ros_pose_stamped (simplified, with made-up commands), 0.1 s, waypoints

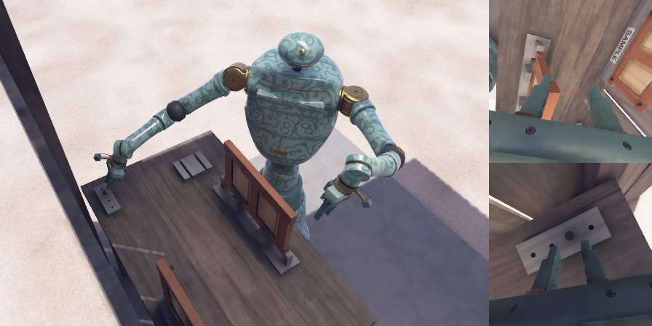R 460 -689 915, 28 -37 -88, -80 -60 0, 29. L 581 215 1251, 26 -30 -92, 78 -50 38, 50. Base. Camera 1424 142 2388, -64 -15 -75, -28 96 4
right_pose: {position: {x: 0.4603, y: -0.6886, z: 0.9147}, orientation: {x: 0.869, y: -0.432, z: 0.215, w: 0.107}}
right_gripper: {position: 0.0286}
left_pose: {position: {x: 0.5810, y: 0.2148, z: 1.2512}, orientation: {x: 0.864, y: 0.462, z: 0.045, w: 0.195}}
left_gripper: {position: 0.0501}
base: {forward: 0.0000, left: 0.0000, turn_left: 0.000}

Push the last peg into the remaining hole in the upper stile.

right_pose: {position: {x: 0.4628, y: -0.6905, z: 0.9082}, orientation: {x: 0.868, y: -0.432, z: 0.220, w: 0.108}}
left_pose: {position: {x: 0.5811, y: 0.2149, z: 1.2510}, orientation: {x: 0.864, y: 0.461, z: 0.049, w: 0.195}}
base: {forward: 0.0001, left: -0.0001, turn_left: 0.000}
